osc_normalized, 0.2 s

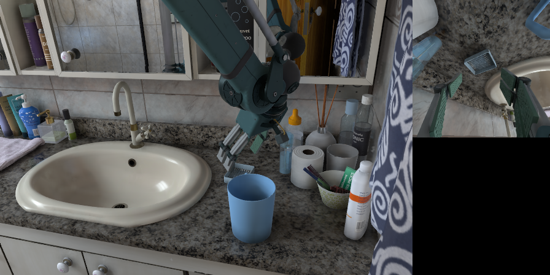R 716 491 899, -19 45 -87, -92 -39 0, 106. Camera 454 -359 1397, 17 88 -44, 97 -21 -6

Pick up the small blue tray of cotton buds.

[0.039, 0.004, 0.001, 0.013, 0.005, 0.203, -0.29]
